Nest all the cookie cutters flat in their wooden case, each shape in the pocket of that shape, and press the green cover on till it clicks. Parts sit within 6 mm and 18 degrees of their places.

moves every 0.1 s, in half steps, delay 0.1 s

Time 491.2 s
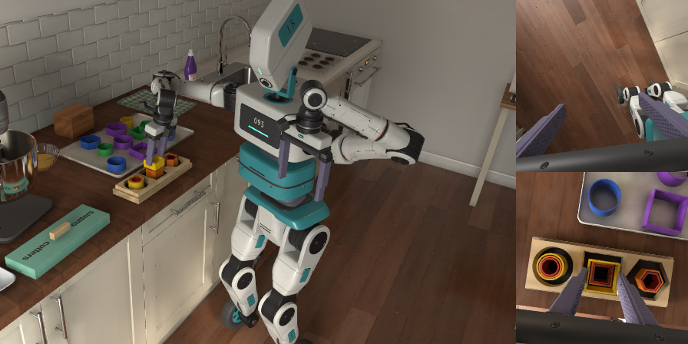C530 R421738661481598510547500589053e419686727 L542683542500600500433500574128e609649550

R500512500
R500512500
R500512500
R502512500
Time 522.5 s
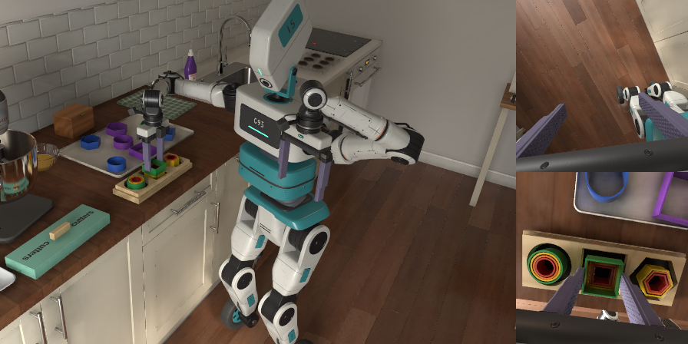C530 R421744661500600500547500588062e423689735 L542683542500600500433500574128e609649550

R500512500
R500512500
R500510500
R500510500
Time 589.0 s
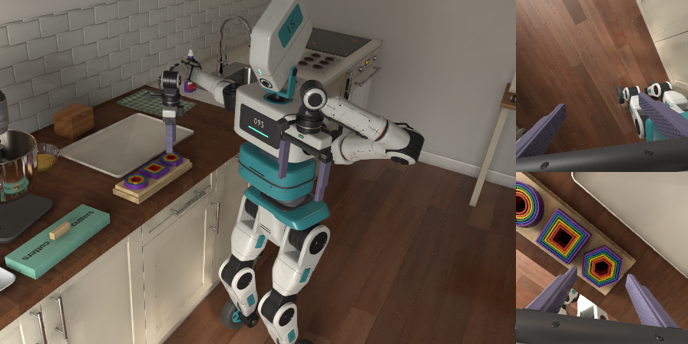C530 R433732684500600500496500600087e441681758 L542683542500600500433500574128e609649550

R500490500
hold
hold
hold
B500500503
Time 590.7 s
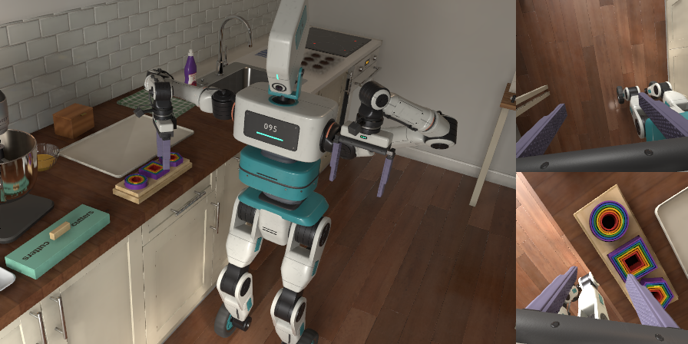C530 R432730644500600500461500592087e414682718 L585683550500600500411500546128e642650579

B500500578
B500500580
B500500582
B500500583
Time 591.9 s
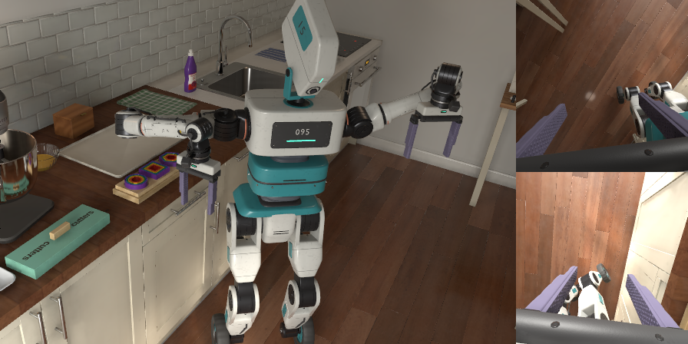C530 R472730577500600500410500543087e410682619 L649683607500600500403500476128e673650667

B500500558
B500500552
B500500546
B500500540
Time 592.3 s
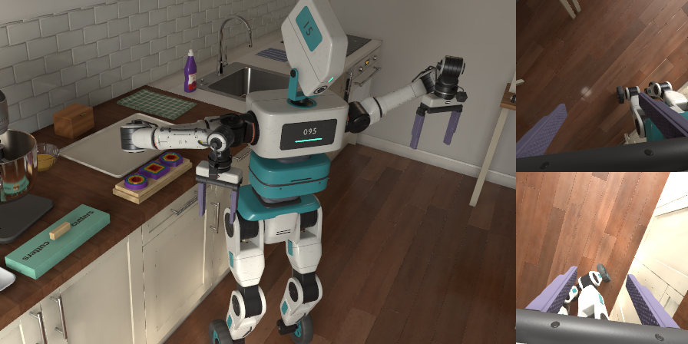C530 R488730566500600500404500527087e420682596 L656683627500600500409500459128e670650690

R498500500 B500500533
L500500498 B500500525
B500500517
R498500500 L498500498 B500500510
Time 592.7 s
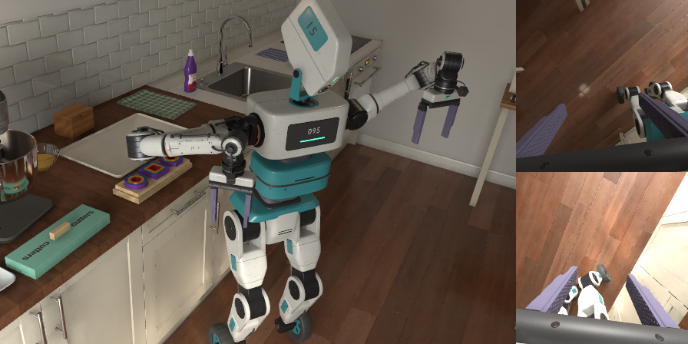C530 R497730562500600500402500518087e427682584 L659683637500600500413500451128e666650703

B500500502
B502500494
B505500485
B508500476
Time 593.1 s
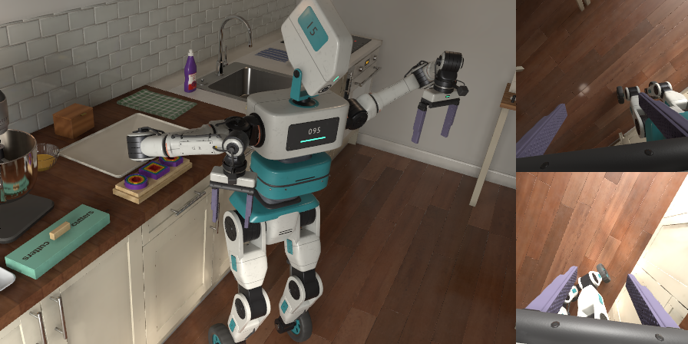C530 R497730561500600500402500518087e428681583 L659683637500600500413500451128e666650704

R500500500 L502500496 B510500468
B513499460
B515499452
B517499445
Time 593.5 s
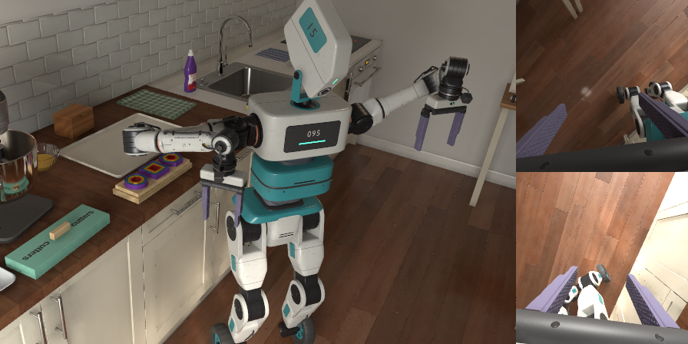C530 R488730563500600500404500529087e423681591 L658683620500600500408500461128e671649688

L498500498 B519499439
B521499434
R498502500 B523499429
R498502500500502500500 B524498425
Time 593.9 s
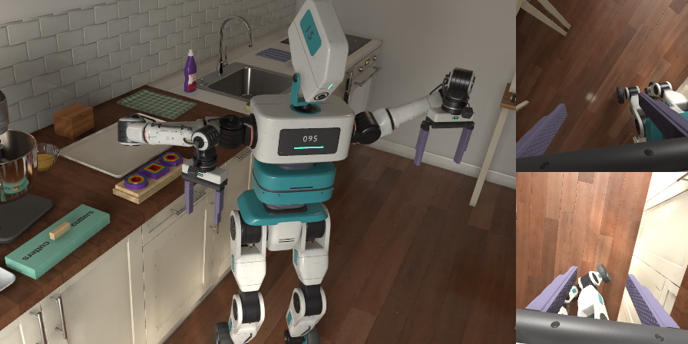C530 R474730567500600500412500547087e415681606 L651683590500600500402500479128e677649657

B525498422
B525498420
B526498419
B526498418
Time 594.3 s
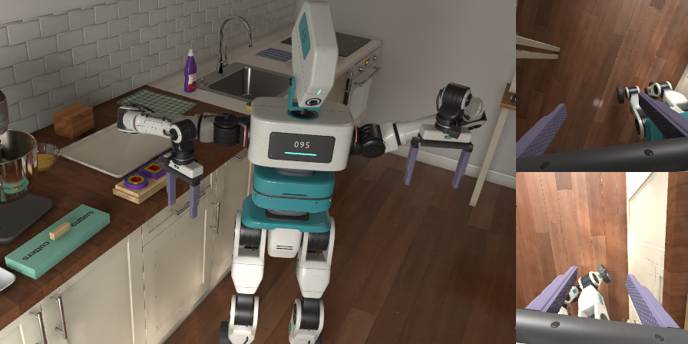C530 R457730575500600500426500567087e410681628 L635683556500600500400500503128e676649615

B526498419
B525498421
L500500500 B524499424
B523499427
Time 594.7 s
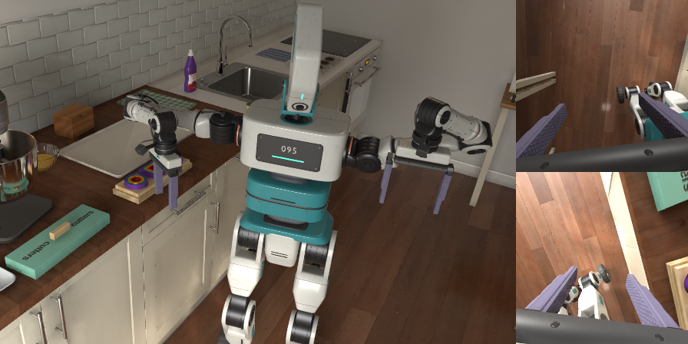C530 R442730588500600500444500583087e409681651 L610683526500600500404500527128e664649573

B522499432
B520498437
B518499443
B516499449
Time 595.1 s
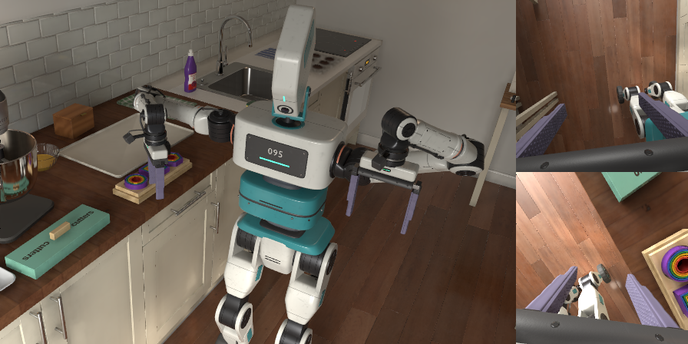C530 R433730601500600500462500593087e414681670 L585683506500600500411500546128e647649540

B513500457
B511500465
R500498500 L502500502 B509500473
B506499481
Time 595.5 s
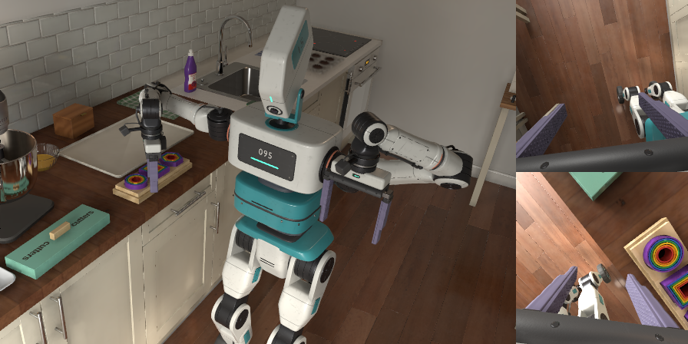C530 R429730610500600500474500597087e419681682 L568683497500600500418500557128e632649521

R500500498 B503500490
R502500498500498500500 L502500502
hold
hold
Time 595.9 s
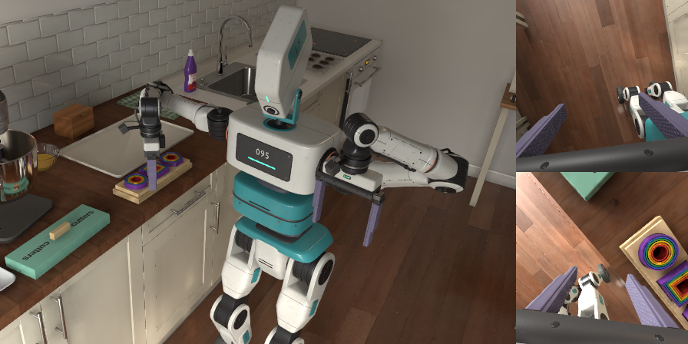C530 R428730612500600500476500597087e420681684 L564683495500600500419500559128e628649517

hold
hold
hold
hold
R489500491500500500463
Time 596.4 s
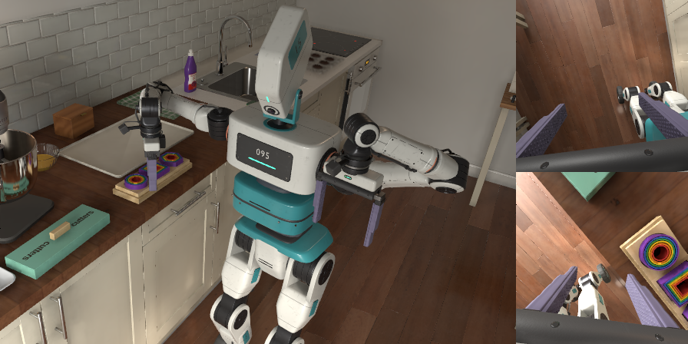C530 R428730612500600500476500597087e420681684 L564683495500600500419500559128e628650517

R478500480
R465500467500492500500
R452500456500484500500
R441500444500476500500
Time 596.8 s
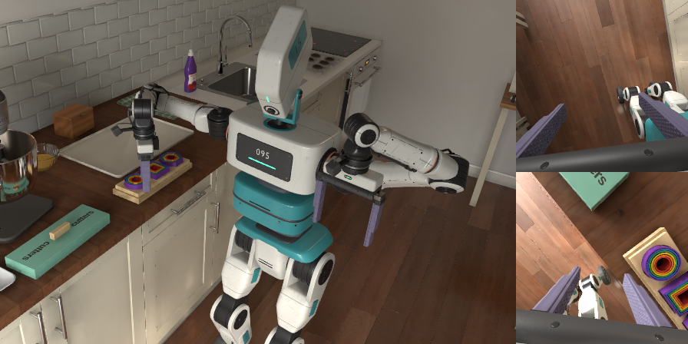C530 R423730606501600500472500596065e417683680 L564683495500600500419500559128e628650517

R433498437500472502500
R429498435500468502500
R429498435498466502500
R431500437498466502500
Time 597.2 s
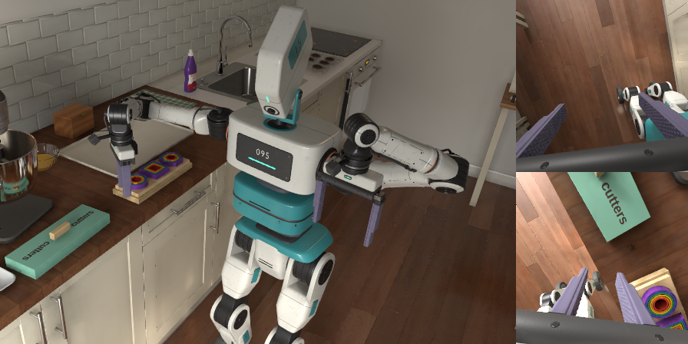C530 R408730593501600500451500587050e410687665 L564683495500600500419500559128e628650517

R433498437498466502500
R433498437498464502500e487500435
R433498437498464504500e489482435
R431498435498466504500e493482432
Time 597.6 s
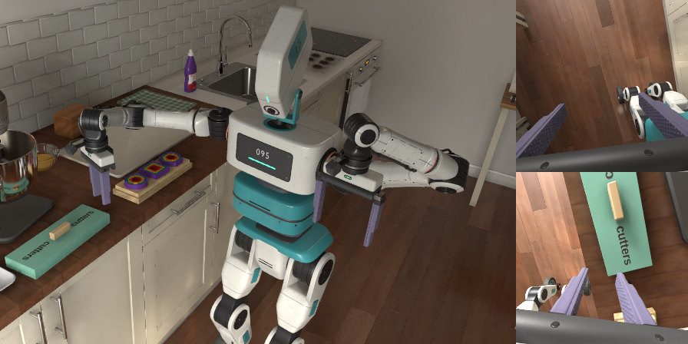C530 R393730579502600500430501572050e406688650 L564683495500600500419500559128e628650517

R429498435498466502500e496488424
R429498435498466502500e500486420
R431498437498470504500
R440498447498476504500
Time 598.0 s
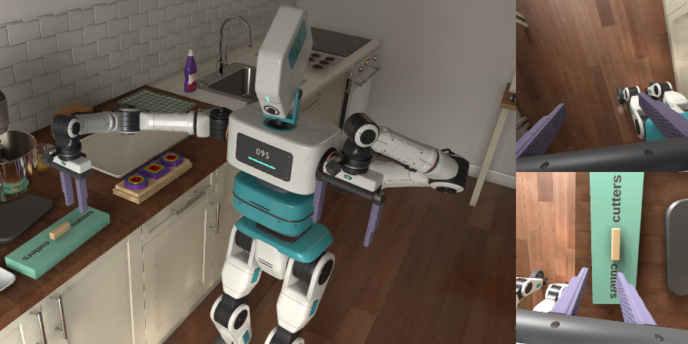C530 R378729565502600500415502552050e405685633 L564683495500600500419500559128e628650517

R453498458498482504500
R468498472498488504500
R481498483
hold
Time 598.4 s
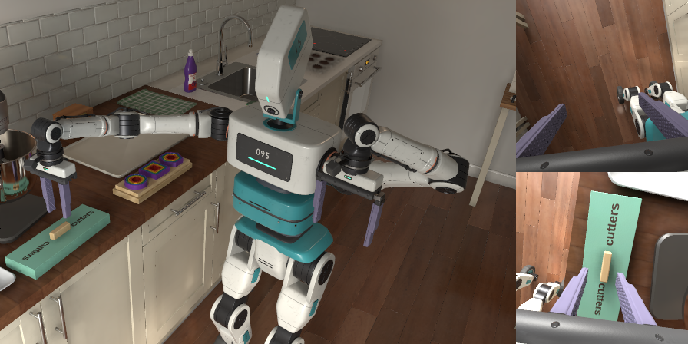C530 R370729557501600500409501541050e407682619 L564683495500600500419500559128e628650517

hold
R498498500
R500498500500498500500
hold
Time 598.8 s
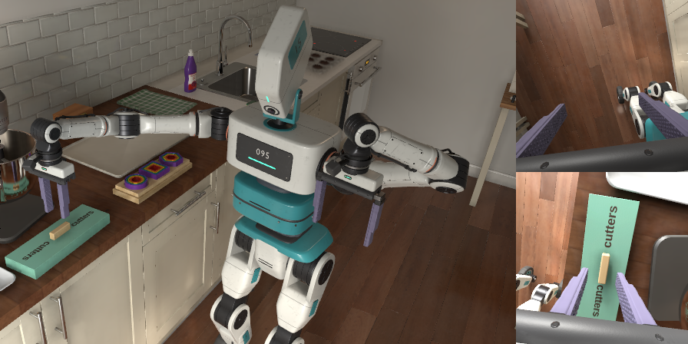C530 R369729557500600500409500541050e408682618 L564683495500600500419500559128e628650517

R500500500500500500500
R498502500500502500490
R498514500
R498528500
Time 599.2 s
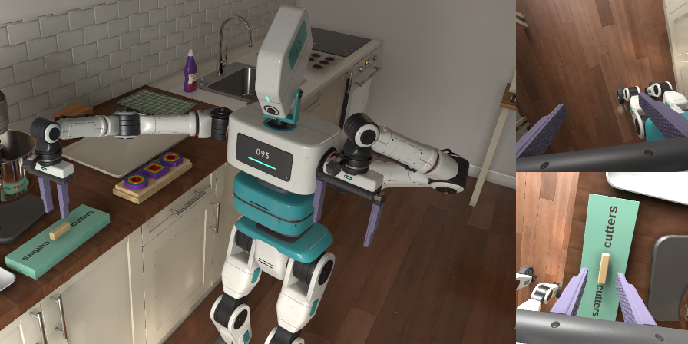C530 R369729557500600500409500541050e408682618 L564683495500600500419500559128e628650517

R494546502
R494560504
R496564502
R498556500
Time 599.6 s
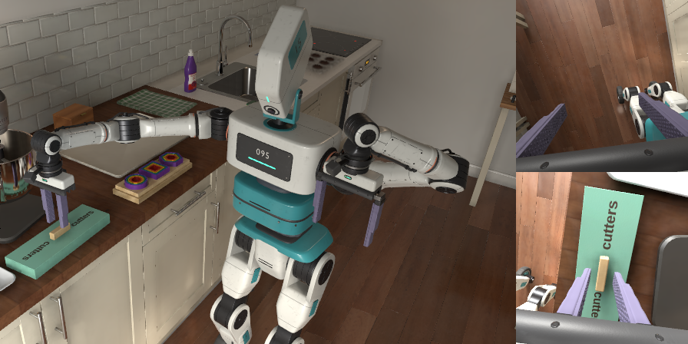C530 R368740558500600500409500541040e407686620 L564683495500600500419500559128e628650517

R500538500
R500522500
R500510500
hold
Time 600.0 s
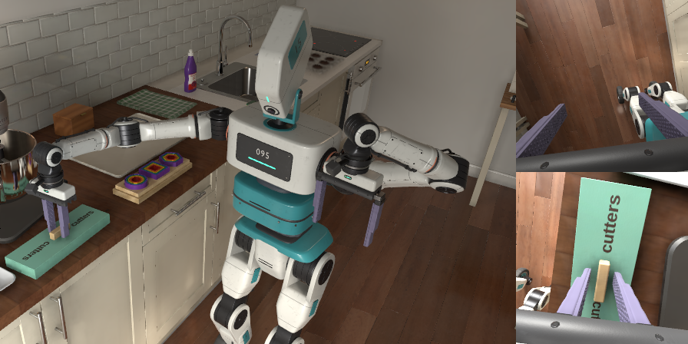C530 R368748557500600500409500541040e407690621 L564683495500600500419500559128e628650517

hold
R500500500500500500469
hold
hold
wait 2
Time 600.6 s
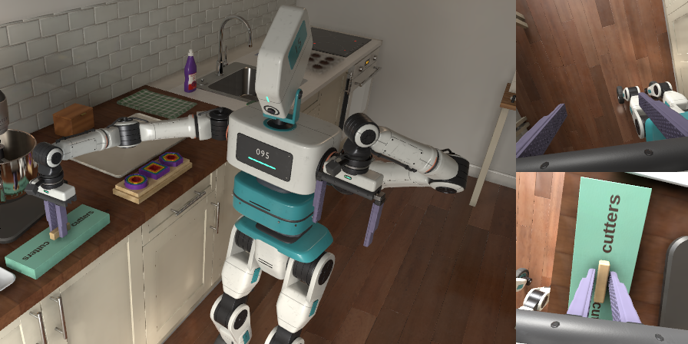C530 R368748557500600500409500541017e407691621 L564683495500600500419500559128e628650517

hold
R500498500
R500486500
R500470500
R500448500
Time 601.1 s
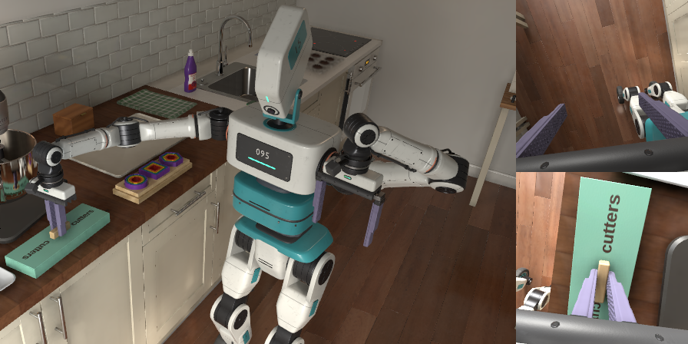C530 R368746558500600500409500541017e407690621 L564683495500600500419500559128e628650517

R502432506e498466500
R510436531e493474535
R519452563e485486569
R527474584
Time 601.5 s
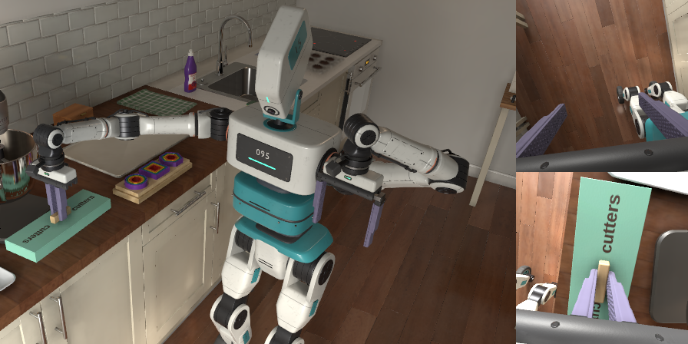C530 R370734562500600500409500541017e407685623 L564683495500600500419500559128e628650517

R531490594500502498500
R532498598
R532500600
R534500600502502498500
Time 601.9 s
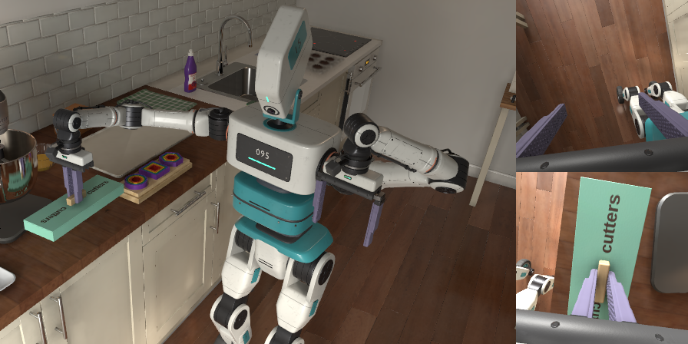C530 R376731582499600499409500542017e405686645 L564683495500600500419500559128e628650517

R534500598
R532500598
R532500600
R532498600500502498500
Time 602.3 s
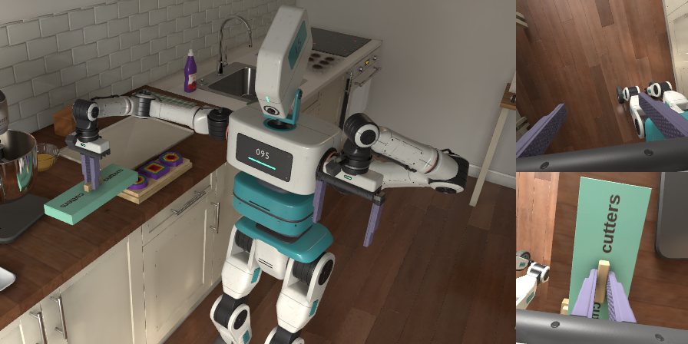C530 R383732603499600500410500543017e411685667 L564683495500600500419500559128e628650517

R532498600
R532498598
R532500598502502500500e566484579
R532500598e572488573
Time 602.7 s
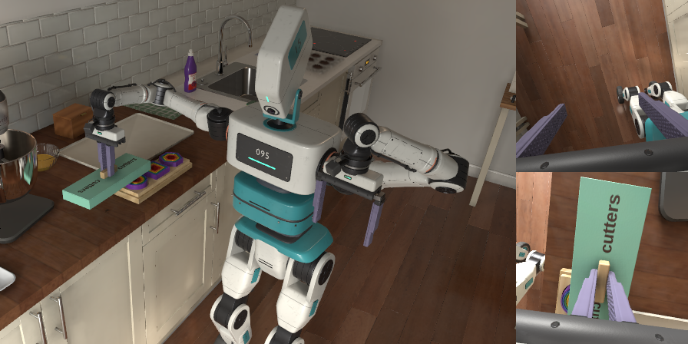C530 R390732625500600499410500544017e423681688 L564683495500600500419500559128e628650517

R532498596502502498500e575488566
R532498598502502498500e581490562
R532498598
R532498596500502500500
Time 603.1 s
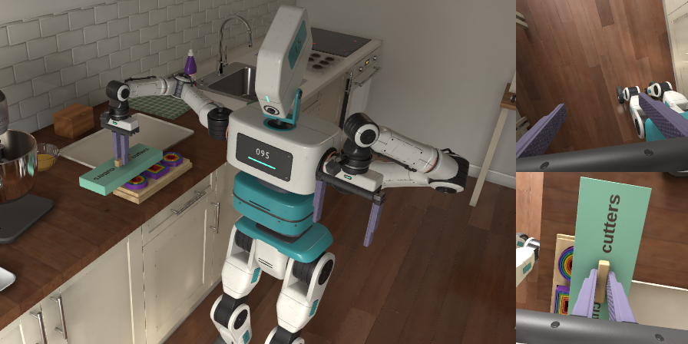C530 R397732647500600500411500545017e440678703 L564683495500600500419500559128e628649517

R529498592
R524498578
R519498561502502498500e547506516
R513500539
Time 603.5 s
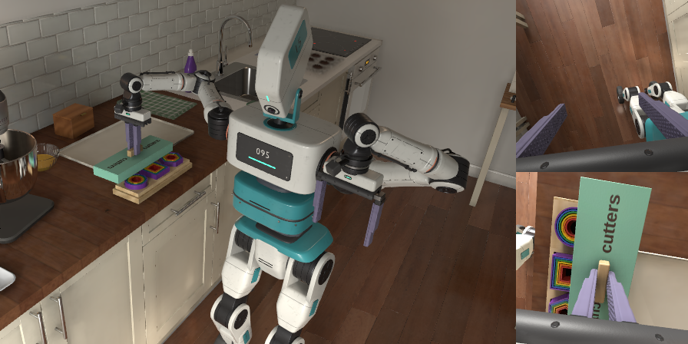C530 R403732665500600499411500546017e459677712 L564683495500600500419500559128e628649517

R508500521
R503498510
hold
R500498500
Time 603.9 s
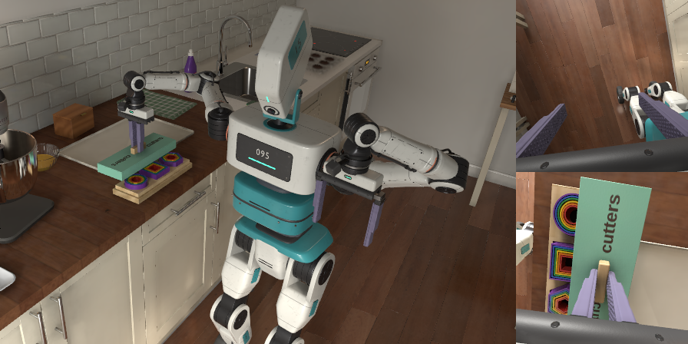C530 R404732669500600500411501546017e463678713 L564683495500600500419500559128e628650517

hold
R502498500
R510498495
R519498488
R530498480
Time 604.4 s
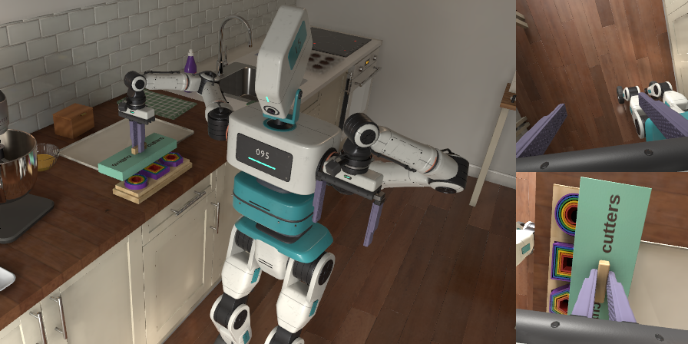C530 R405732669500600500411500546017e464678713 L564683495500600500419500559128e628650517

R544498474
R556500468
R557506465500502500500e518508505
R542518475
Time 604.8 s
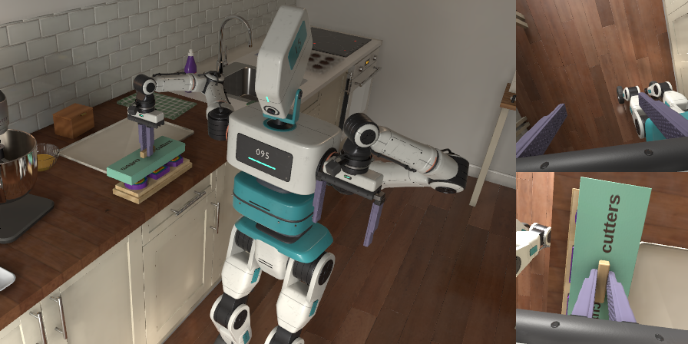C530 R416732662500600500412500547017e468678714 L564683495500600500419500559128e628650517

R523528486
R510524495
R502514498
R500506500
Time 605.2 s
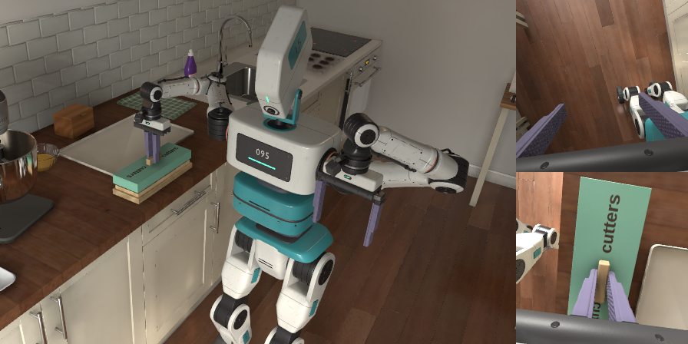C530 R420737660500600500412500547017e470679715 L564683495500600500419500559128e628650517

hold
hold
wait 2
R500502500
R500504500
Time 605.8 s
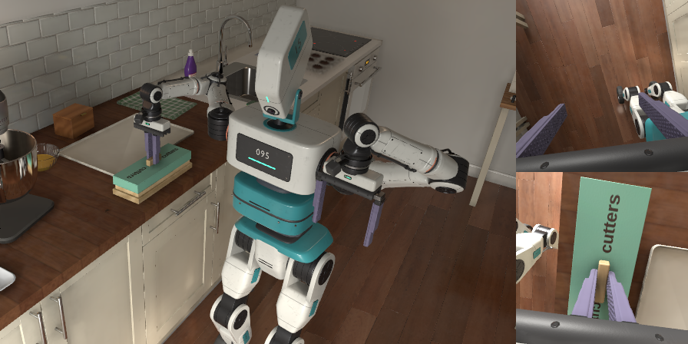C530 R420738660500600500412500547017e470679715 L564683495500600500419500559128e628650517

R500508500
R500510500
R500510500
R500510500
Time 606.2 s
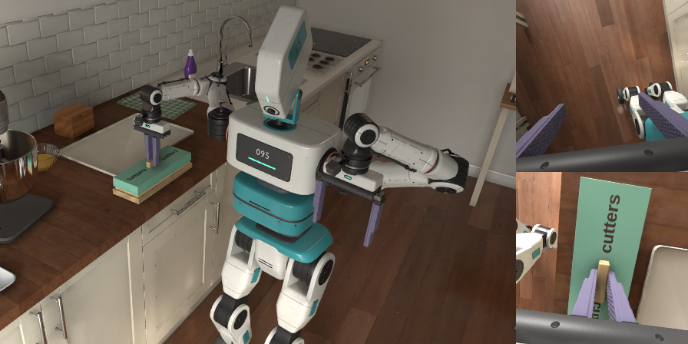C530 R420740660500600500412500547017e471679715 L564683495500600500419500559128e628650517

R500510500
R500508500
R500504500
hold
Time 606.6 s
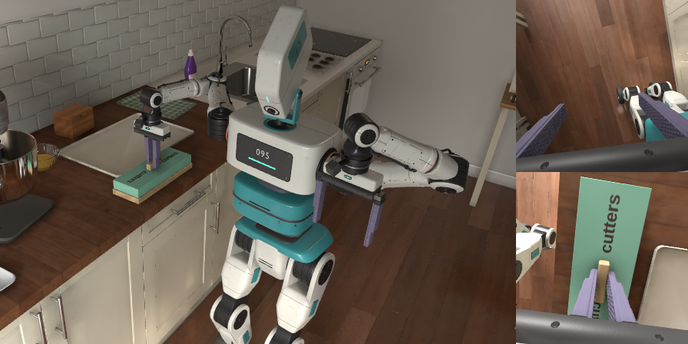C530 R420742660500600500412500547017e471679715 L564683495500600500419500559128e628650517

hold
R500504500
R500508500
R500512500
R500514500
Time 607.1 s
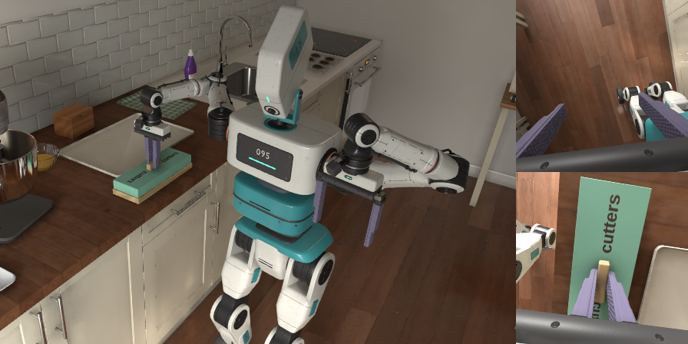C530 R420742660500600500412500547017e471679715 L565683495500600500419500559128e628650517

hold
R498514498
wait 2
R498498500
R498494498
hold
